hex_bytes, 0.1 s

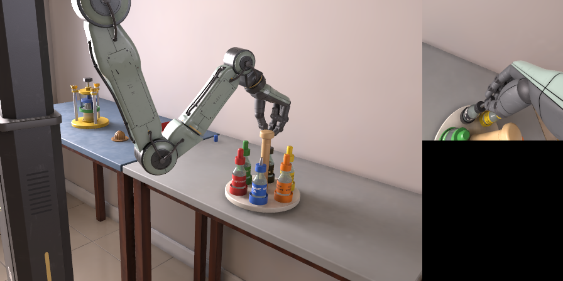R 197 369 1207, 6 100 3, 89 -7 46, 4, tips 21 43 148, 31 66 150, 8 67 149, -13 51 67. Base. Camera 561, 1 32 95, 100 -4 0

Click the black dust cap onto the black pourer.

800800800800800800FFF800800800800800800800800800800800800800800800
